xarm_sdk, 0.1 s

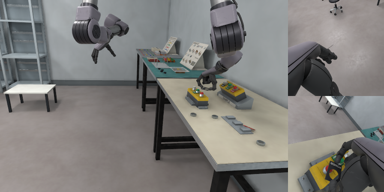R 305 -270 903, 3 0 -100, 53 85 2, 22, tips 15 21 109, 23 72 110, 5 45 64, -12 42 57, -28 39 52. L 251 344 1023, 40 -8 -92, 49 -82 28, 96, tips 15 12 123, 26 -105 124, 5 -106 125, -16 -106 122, -40 -102 103. Base. Camera -763 -347 1211, 87 36 -34, 40 -92 4
right.set_servo_cartesian([304.6, -270.4, 903.1, 178.8, 1.6, 148.1])
right.set_gripper_position(197)
right.move_thumb(15.5, 21.1, 108.7)
right.move_index(23.2, 72.1, 109.6)
right.move_middle(5.0, 44.5, 64.5)
right.move_ring(-11.6, 41.8, 57.4)
right.move_little(-27.6, 39.5, 52.2)
left.set_servo_cartesian([250.6, 344.4, 1023.3, 162.9, -16.7, 35.8])
left.set_gripper_position(850)
left.move_thumb(15.0, 12.0, 123.1)
left.move_index(25.9, -105.4, 124.4)
left.move_middle(5.0, -106.2, 125.3)
left.move_ring(-16.1, -106.4, 121.7)
left.move_little(-39.7, -102.0, 103.2)
base.move(0.0, 0.0, 0.0)

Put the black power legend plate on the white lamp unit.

right.set_servo_cartesian([326.9, -252.0, 900.0, 179.8, 0.8, 165.6])
right.set_gripper_position(67)
right.move_thumb(15.9, 24.8, 107.6)
right.move_index(23.2, 67.2, 108.1)
right.move_middle(5.0, 44.6, 64.4)
right.move_ring(-11.6, 41.8, 57.3)
right.move_little(-27.4, 39.5, 52.2)
left.set_servo_cartesian([250.8, 344.8, 1023.4, 162.9, -16.7, 35.8])
